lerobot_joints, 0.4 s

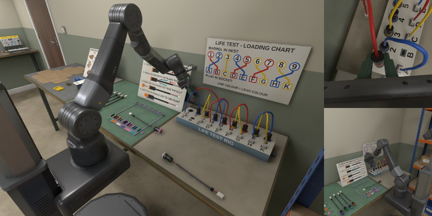R joints -2 48 81 -41 49 98, 666 -134 155, 18 -49 -85, -93 -36 1, 22. Torso joints 466. Base. Camera -143 -591 605, 65 57 -51, 65 -76 -2
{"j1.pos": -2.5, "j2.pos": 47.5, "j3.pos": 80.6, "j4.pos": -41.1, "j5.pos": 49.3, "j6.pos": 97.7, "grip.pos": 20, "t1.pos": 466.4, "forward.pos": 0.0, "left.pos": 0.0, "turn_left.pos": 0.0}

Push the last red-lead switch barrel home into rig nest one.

{"j1.pos": -5.2, "j2.pos": 53.1, "j3.pos": 88.9, "j4.pos": -68.0, "j5.pos": 47.5, "j6.pos": 126.2, "grip.pos": 0, "t1.pos": 466.5, "forward.pos": 0.0, "left.pos": -0.2, "turn_left.pos": 0.0}
